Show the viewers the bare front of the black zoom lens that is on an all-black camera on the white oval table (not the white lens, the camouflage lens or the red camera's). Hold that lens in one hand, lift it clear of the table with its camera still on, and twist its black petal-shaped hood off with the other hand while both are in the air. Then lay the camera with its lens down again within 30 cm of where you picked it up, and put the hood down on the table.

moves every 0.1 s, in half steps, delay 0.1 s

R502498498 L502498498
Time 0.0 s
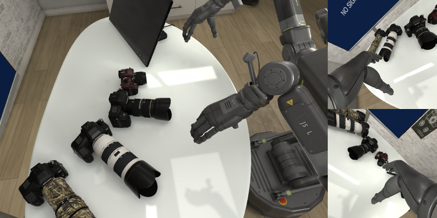C552 R529632443500600500401500486096t515488623i521606624m504606625r487607622l472604602e612598497 L529631333500600500599500514096t515512623i521394624m504394625r487393622l472396602e592614275

Lt500501499i500498499
Lt500508497i500491496m500495498r500498499
Lt499515492i500484491m500490494r500492495l499495497
Lt500520487i500479485m500481487r500485490l499489492
Lt501517487i500483488m500482486r500483488l498482485
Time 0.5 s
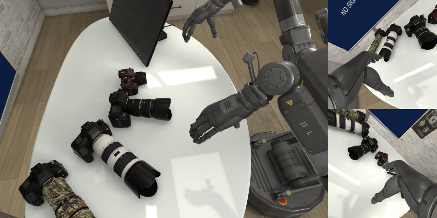C552 R529632442500600500401500486096t515488623i521606624m504606625r487607622l472604602e612598497 L528631333500600500599500514096t515519620i521388622m504389623r487390620l472395602e592614275

Lt499510491i500490490
Lt500505494i500495494m500493494r500492494
Lm500497498r500494495l500496495
Ll499496495
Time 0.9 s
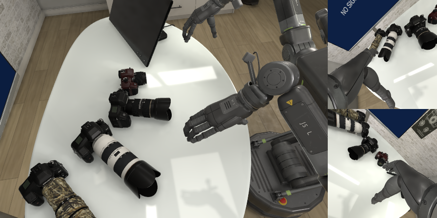C552 R529632442500600500401500486096t515488623i521606624m504606625r487607622l472604602e612598497 L528631333500600500599500514096t515536607i521371608m504370609r487372607l470378588e592614275

Re504494496
Re511484489
Re517476485
R502500506498502500500e517482491 L504498500498502500500t500496504i500504504m500505504r500505504l502505506
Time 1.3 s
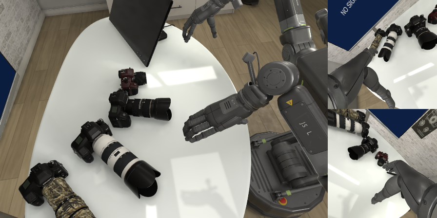C552 R529632443500600500401500486096t515488623i521606624m504606625r487607622l472604602e613597496 L528631333500600500599500514096t515536606i521370607m504370608r487369604l469376584e592614275

R502514520492506503500e517506511 L504498504494508502500t500490509i500510509m500510509r500510509
R501532540486512503500e517536535 L503500510488516503500i500502501m500501500r500506505l501503504
R501552560478520504500 L503500518482522503500t500502498i500502501m500501501r500501501l500501501
R500562574474524504500 L506498520478528506500t500500499i500505503m500505503r500503502l501504504
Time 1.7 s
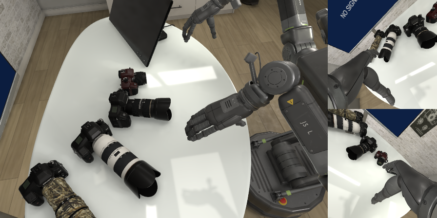C552 R529635446499600496401499490096t515488623i521606624m504606625r487607622l472604602e617598498 L529631333499600496600501509096t515528614i521377613m504376614r487377611l471380590e592614275

R501568580472526506500 L506498520476530506500t499500500i500503503m500505504r500504503
R502564574472526506500e527614558 L505498518476530506500i500504503m500505504
R501554560476522504500e524596542 L505500516478526504500t500498502i500502502
R500546550482518504500e520580528 L505500512482522504500t500498501
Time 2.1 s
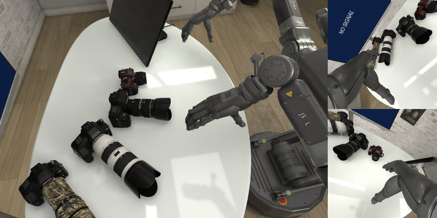C552 R529647460493597478400495507096t515488623i521606624m504606625r487607622l472604602e622618511 L529631337494598482599504490096t515528613i521379614m504379616r487380613l472384593e590613277

R498542542484518503500e520566520 L505500510484520503500t500497502i500500501
R493544535482522504500e523540512 L505502512482522505500t500487506i500508503m500505501
R482544524478528502500 L505500516478528506500t500499501i500501500m500501500
R470536501480532502500 L507500517476530506500m500499500
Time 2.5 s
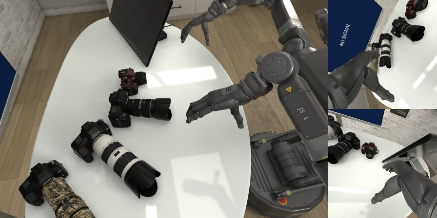C552 R527656469487593466402494521096t515488623i521606624m504606625r487607622l472604602e626631515 L529631339488595471597505474096t515523616i521382617m504382618r487380614l472384594e590612279

R462528475482532500500 L507502515476530504500
R463514463488526499500e416608503 L505502512482522503500
R469504466492520499500e393662489 L503500508486516503500
R476498472494516501500e391664469 L505498508490512503500
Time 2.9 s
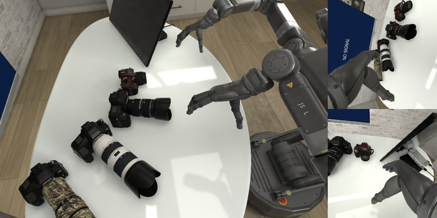C552 R520662465480589458408498540096t515488623i521606624m504606625r487607622l472604602e619640516 L530631342478589460590502456096t515525616i521382616m504381618r487380614l472384594e589611280

R477496466494514500500e400618458 L507498507490512503500
R475496460496516498500e414566457 L506498505490514503500
R461498441494522497500e401548444 L507502507486520503500
R445496424490530497500e383540426 L505500512480526504500
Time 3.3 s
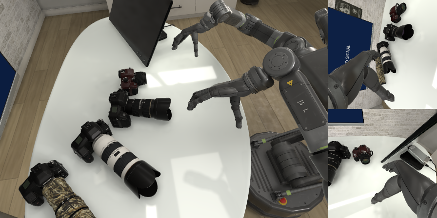C552 R515663460475587457413500550096t515488623i521606624m504606625r487607622l472604602e600664510 L530631344473586456586500448096t515525616i521382616m504381618r487380614l472384594e589611281

R436498413488534497500 L505502516476528506500
R434498409488536497500 L507502517476530506500
R434496409488538499500 L507500517476530506500
R434496409488538499500 L509500515476532506500
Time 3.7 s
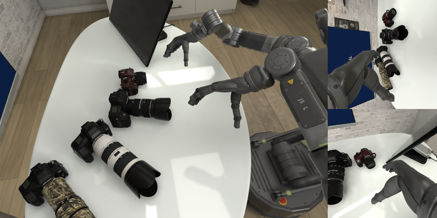C552 R502663445468584456426507567096t515488623i521606624m504606625r487607622l472604602e578671494 L530632346462578450575495434096t515525616i521382616m504381618r487380614l472384594e588611281

R434496411488538497500 L509502515474532506500e502496500
R434498411486536497500 L507502515476530506500
R434498411486536497500 L507502515476530504500
R434500409488536497500 L507502515476530504500
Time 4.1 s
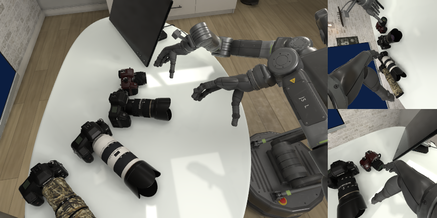C552 R489662427459581458445515582096t515488623i521606624m504606625r487607622l472604602e561670473 L531632350448567447560485421096t515525616i521382616m504381618r487380614l472384594e589610282

R434498409488538497500 L507502513474532506500
R434496409488538499500 L507502513476532506500
R437496413488538499500e470452382 L507502513476530506500
R437496415488536499500 L507502513476528506500
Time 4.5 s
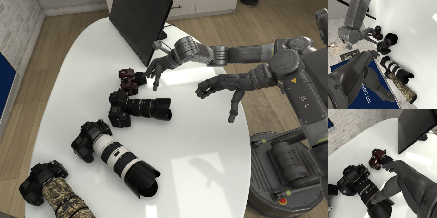C552 R475662410451579462468524592096t515488623i521606624m504606625r487607622l472604602e552665450 L531632353435557449543473414096t515525616i521382616m504381618r487380614l472384594e588610282

R448498430488530499500 L507500511480524504500
R464498449490520499500 L505498508486518503500
R482498473494512501500 L504498506492510501500
hold
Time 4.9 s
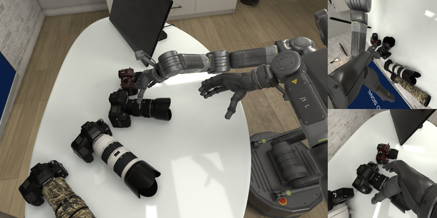C552 R464662396445577467487531594096t515488623i521606624m504606625r487607622l472604602e549655430 L531633355426548454530462412096t515525616i521382616m504381618r487380614l472384594e588610282

R500498502
hold
hold
hold
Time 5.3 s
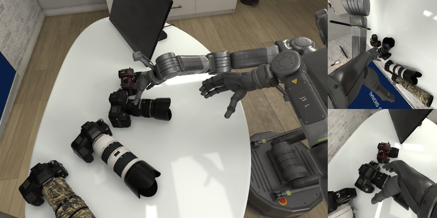C552 R463662395444576468489532594096t515488623i521606624m504606625r487607622l472604602e549654428 L532633355425548454529461413096t515525616i521382616m504381618r487380614l472384594e588610282

hold
R504496502 L504496502
hold
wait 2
R498516504501500494500
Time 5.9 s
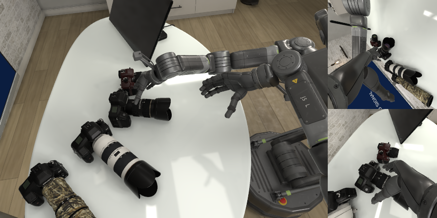C552 R463662395444576468489532594096t515488623i521606624m504606625r487607622l472604602e549654428 L532632355425548454529461413096t515525616i521382616m504381618r487380614l472384594e588610283

R493536507503500486500
R485562511504500480500
R483578511506502477500
R485586509504502482500
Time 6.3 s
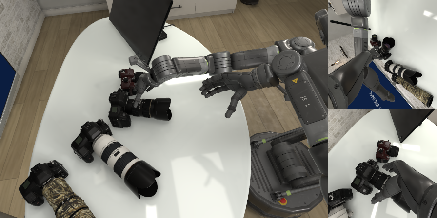C552 R462669396450581469491531595096t515488623i521606624m504606625r487607622l472604602e550653426 L532633355425548454529461413096t515525616i521382616m504381618r487380614l472384594e588610283

R490580501
R496564496
R498544494
R501522494
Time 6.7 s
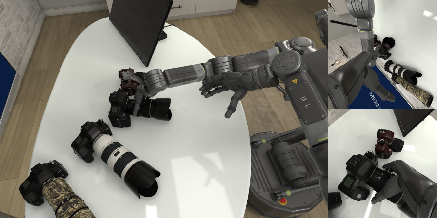C552 R459685397457585471495530595096t515488623i521606624m504606625r487607622l472604602e550655421 L532633355425548454529461413096t515525616i521382616m504381618r487380614l472384594e588610283

hold
R504498500
Rt500502501i500498501m500497500r500497500
Rt500505501i500495501m500495500r500495500
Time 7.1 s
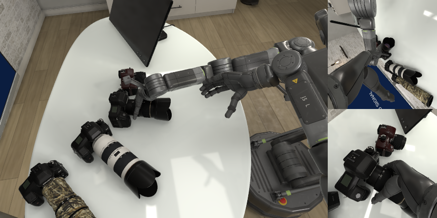C552 R459688396457585471495530595096t515488623i521606624m504606625r487607622l472604602e551656420 L532632355425548454529461413096t515525616i521382616m504381618r487380614l472384594e588610283

Rt500504501m500495500r500495500
Rt500506501i500494500m500495500r500495500
Rt500506500i500495500m500495500r500495500
Ri500495500m500495500r500495500
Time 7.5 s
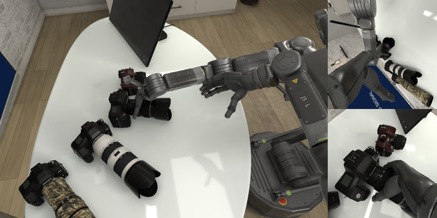C552 R459688396457585471495530595090t515494625i521598625m504600625r488600622l472604602e551656420 L532633355425548454529461413096t515525616i521382616m504381618r487380614l472384594e588610283

Rt500504500i500495500m500495500r500495500
Rt500505500i500499500m500495500r500495500
Rt500506500i500501500m500495500r500495500
Rm500495500r500495500
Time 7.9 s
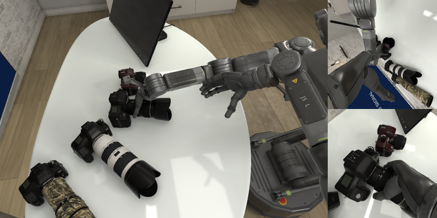C552 R459688396457585471495530595078t515501624i521595625m504594625r488593622l472604602e551656420 L532633355425548454529461413096t515525616i521382616m504381618r487380614l472384594e588610283

Rt500505500m500499500r500495500
Rt500505500m500501500r500495500
Rt500505500r500495500
Rt500516500i500490501m500494500r500498500l500499500
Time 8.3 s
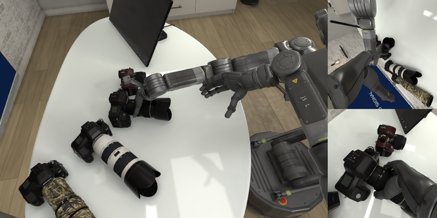C552 R459688396457585471495530595074t515506624i521596625m504594625r488588622l472604602e551656420 L532633355425548454529461413096t515525616i521382616m504381618r487380614l472384594e588610283

Rt502534495i499480501m500488499r500497500l500499501
Rt503547488i499473499m500484498r500495500l500498501
hold
Rt503547487i499474499m501483498r500492500
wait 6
R504496504
R504496506
hold
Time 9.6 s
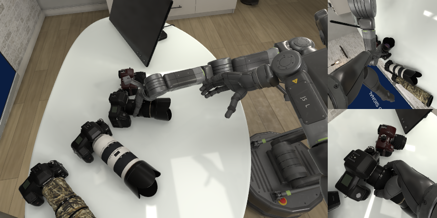C552 R459688396457585471494530595068t516509624i521593625m504592625r487587622l472602603e551656420 L532633355425548454529461413096t515525616i521382616m504381618r487380614l472384594e588610283

hold
R506476503 L500498504498504502500
R508452503 L499498506494510502500
R510426499498500500500 L497498508488516503500
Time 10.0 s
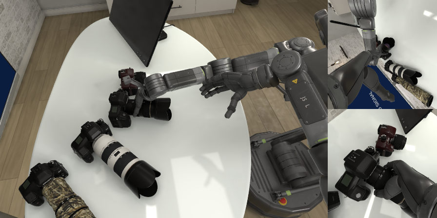C552 R459688396457586471495530595068t516509624i521593625m504592625r487587622l472602603e551656420 L532633355425547455528461412096t515525616i521382616m504381618r487380614l472384594e588610282

R513400491494498502500i500473499m501484498r501494500 L499496510486518505500e500498502
R524396472484496501500 L501496510484522505500
R535396457474494500500 L499498510482524505500
R535412445466492499500 L495502510482524505500
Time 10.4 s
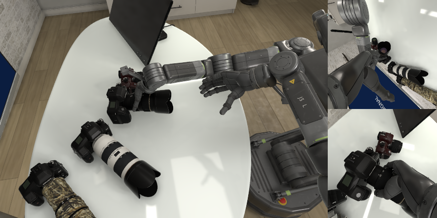C552 R461673393459584465494536593069t515509624i520593625m502592625r487588622l472602603e550648419 L530632358417541461517453414096t515525616i521382616m504381618r487380614l472384594e588610282

R533422441462492499500 L493502511482522505500
R531432441462492497500e504474498 L493500511482522505500
R531432439462492497500e504472500 L493500513482524503500
R533430439462492497500e504470502 L495500512482524503500
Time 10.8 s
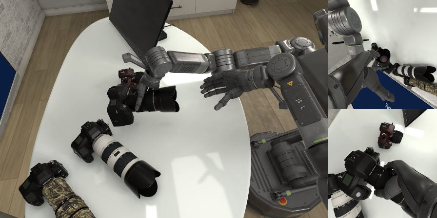C552 R466662382463575445492556583069t516510624i520594625m502593625r487588622l472602603e551645419 L528632360411534469508444417096t515525616i521382616m504381618r487380614l472384594e588611282

R533430439462492497500e504478500 L495500512482524505500
R533432441462492497500e504480500 L495498510482524505500
R531436443462492499500e502484500 L493500511482524505500
R526444452468492499500e504484502 L495498510484522505500
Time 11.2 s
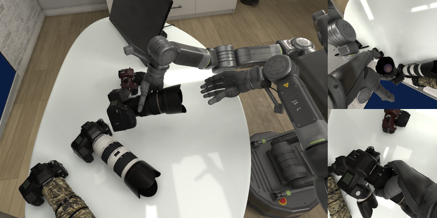C552 R472651369469560426491575565068t517511624i520595625m502593625r487588622l472602603e551641419 L526633363406529480496434425096t515525616i521382616m504381618r487380614l472384594e587612283

R521454466476494500500e504484504 L495500510484520505500
R515472485e502490504 L497500508488516503500
Re504492502 L497496508490512503500
hold
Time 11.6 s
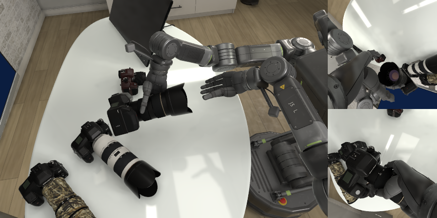C552 R475644360473547416491586551068t519512625i519596625m502594625r487588622l472602603e551639420 L524633365403524490489427433096t515525616i521382616m504381618r487380614l472384594e586612283

R504490504
R504488502500500504500
hold
R506486503501500506500
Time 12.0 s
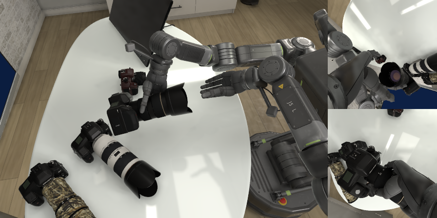C552 R475644360473547416491586551068t519512625i519596624m502594625r487588622l472602603e551639419 L524633365403524492487425435096t515525616i521382616m504381618r487380614l472384594e586612283

hold
hold
hold
hold
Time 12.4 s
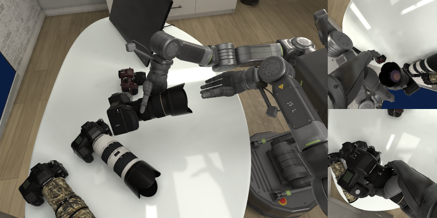C552 R475644360473547416490586551068t519512625i519596624m502594625r487588622l472602603e551640420 L524633365403524492487425435096t515525616i521382616m504381618r487380614l472384594e586612283

hold
R506486501 L506496501
hold
hold
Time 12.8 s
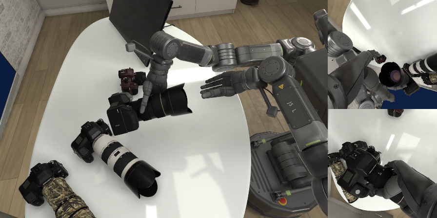C552 R475644360473547416490586551068t519512625i519596624m502594625r487588622l472602603e551640420 L524633365403524492487425435096t515525616i521382616m504381618r487380614l472384594e586612283

hold
hold
L484504503500500502500
L464508503500498502500
L448514502502498502500
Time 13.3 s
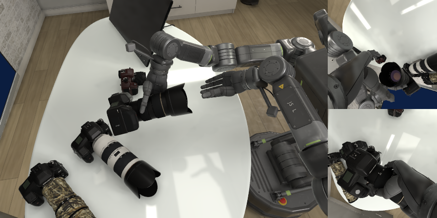C552 R475643360473547416490586551068t519512625i519596624m502594625r487588622l472602603e551639420 L523633365403523492488425435096t515525616i521382616m504381618r487380614l472384594e586613283

L444512501502498502500
L448510498
L460506497
L478502498500500502500
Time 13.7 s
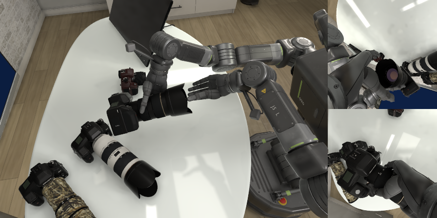C552 R475644360473547416490586551068t519512625i519596624m502594625r487588622l472602603e551639420 L512636365403523491489426434096t515525616i521382616m504381618r487380614l472384594e582616286

hold
hold
Lt500498501i500501501m500503502r500503502l500503502
Lt500495503i500503503m500506504r500505503l500505504
Li500504503r500505503
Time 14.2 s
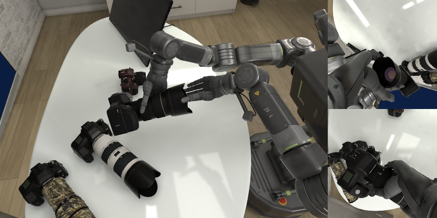C552 R475643360473547416490586551068t519512625i519596624m502594625r487588622l472602603e551639420 L508637365403522491489426434096t515525616i521382616m504381618r487381614l472385594e581618286

Li500505503m500506503r500504503l500505504
Lt500498501i500506504m500506503r500504503l500505504
Lt500498501i500505503m500505503r500504503l500505504
Lt500498501i500506503m500505502r500505503l500505503
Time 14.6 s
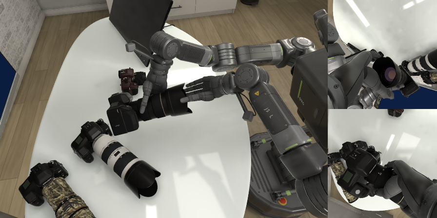C552 R475644360473547416490586551068t519512625i519596624m502594625r487588622l472602603e551639420 L508637365403522491489426434096t515519619i521388621m504390623r488387619l472392600e581618286

Lt500497502i500507503m500505501r500506503l500505503
Lt500496503i500504502m500505501r500506502
Lt500495503i501500500m500504501r500506501l500501501
Lt500494502i500499499m500506500r500505500
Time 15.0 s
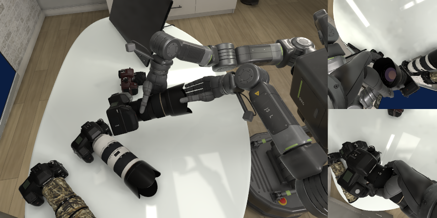C552 R475644360473547416490586551068t520512625i519596624m502594625r487588622l472602603e551639420 L509637365403522491489426434096t515517621i521392623m504396625r488394622l472398603e581618286

Lt500497501r500504500l500501500
Lt500498501i500501501m500499500l500503501
Lt500481505i500510504m500504501l500502501
Lt501461505i499520505m500510501r500501500
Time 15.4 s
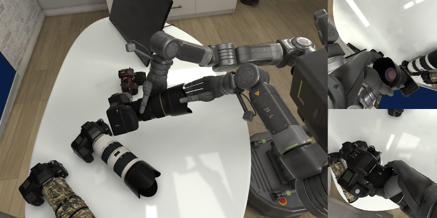C552 R475644360473547416490586551068t520512625i519597624m502594625r487588622l472602603e551639420 L509637365403522491489426434096t515514622i521391623m504398625r488399622l472399604e581618286

Lt502448501i499528505m500515500
L502498500502500500500t502451501m501517500
L502498502516496501500t502451500i498529506m501520500r500503500l500502501e501510490
L502498502532492503500m501522500
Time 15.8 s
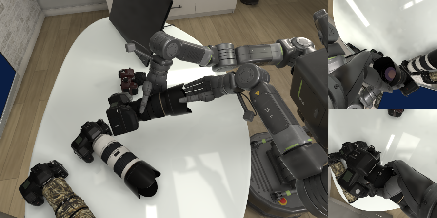C552 R475644360473547416490586551068t520513625i519597624m502594625r487589622l472602603e551640420 L509636365403522491490426433096t515507624i522393624m503396625r488400622l472400605e582617286

R508484501498500504500 L502498500553488506500i498531506r500507501
R508486501496502504500 L502496500569486508500
R508486501494502502500 L502496498583482509500
R506488503494502502500 L500496500591480510500
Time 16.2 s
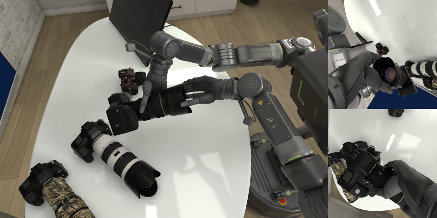C552 R475644360473546416490586550068t520513625i520597624m502594625r487589622l472602603e551640420 L509637365403522491497449414096t514508624i523392623m504397626r487402622l472402605e583624280

L500496500595478510500t503450500i497531505m501519499
R508488503496502504500 L500496500593478510500
R508486503494502504500 L502496500589480511500
L502496500581482509500
